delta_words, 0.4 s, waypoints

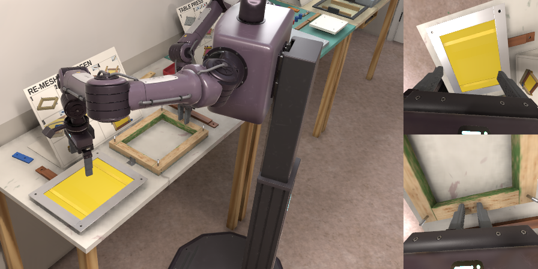R 2 1088 1518, 0 100 0, -72 0 70, 24. L -304 964 1099, 0 100 0, -55 0 83, 110. Base. Camera 1131, 4 61 79, 100 -7 0

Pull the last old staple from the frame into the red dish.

R up 1 close 24 L right 0 B500500500
